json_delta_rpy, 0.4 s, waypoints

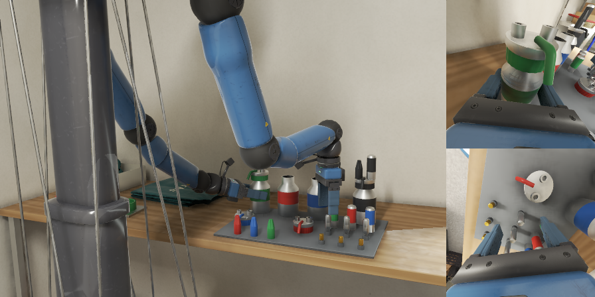R 521 -318 937, 0 0 -100, 80 60 0, 80. L 650 -29 916, 65 -71 -26, -74 -68 1, 71. Base. Camera -775 -730 1338, 85 51 -16, 51 -86 -3

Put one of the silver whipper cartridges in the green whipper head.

{"right": {"position": {"x": 1.0, "y": -0.2, "z": -21.2}, "grip": 0.43}, "left": {"position": {"x": -0.3, "y": 0.2, "z": 0.6}, "rotation": {"roll": -0.1, "pitch": -0.1, "yaw": 0.0}, "grip": 0.64}}
